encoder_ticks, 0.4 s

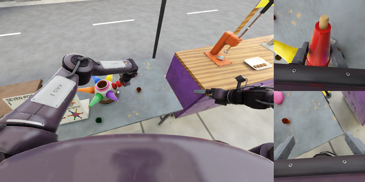R joints 73 115 -89 127 -39 6 115, 397 -401 1089, 54 26 -80, -10 -92 -37, 110. L joints 83 2 -123 54 -66 -16 87, 622 124 921, 34 35 -87, -80 -38 -46, 46. Torso joints 863. Base. Head 0 57. Camera 125 -3 1560, 54 0 -84, 0 -100 0
2883,3358,1037,3495,1609,2117,3358,110,2996,2065,652,2668,1297,1869,3037,46,863,0,0,2048,2047,2701

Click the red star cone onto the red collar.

2883,3358,1037,3495,1609,2117,3358,110,2998,2071,652,2677,1296,1865,3039,42,863,0,0,2048,2047,2701
